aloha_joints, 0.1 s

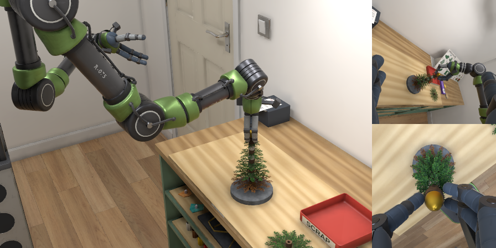R joints -6 23 76 30 -73 129, 642 -110 230, -1 -1 -100, -58 -81 1, 25, tips 0 -21 145, 12 20 147, -12 21 146. L joints 49 -12 113 113 -102 67, 448 288 428, 81 -54 -22, -19 -60 77, 126, tips 0 75 145, 12 -74 147, -12 -74 147. Torso joints 827. Base. Camera -57 -1266 1005, 34 81 -48, 91 -41 -6
[0.862, -0.208, 1.973, 1.967, -1.784, 1.178, 1.00, 0.000, 0.075, 0.145, 0.012, -0.074, 0.147, -0.012, -0.074, 0.147, -0.105, 0.398, 1.332, 0.522, -1.275, 2.258, 0.20, 0.000, -0.021, 0.145, 0.012, 0.020, 0.147, -0.012, 0.021, 0.146, 0.827, 0.000, 0.000, 0.000]

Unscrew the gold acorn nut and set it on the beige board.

[0.862, -0.207, 1.972, 1.966, -1.784, 1.177, 1.00, 0.000, 0.075, 0.145, 0.012, -0.074, 0.147, -0.012, -0.074, 0.147, -0.167, 0.338, 1.421, 0.173, -1.086, 2.870, 0.16, 0.000, -0.018, 0.146, 0.012, 0.015, 0.147, -0.012, 0.017, 0.146, 0.827, 0.000, 0.000, 0.000]
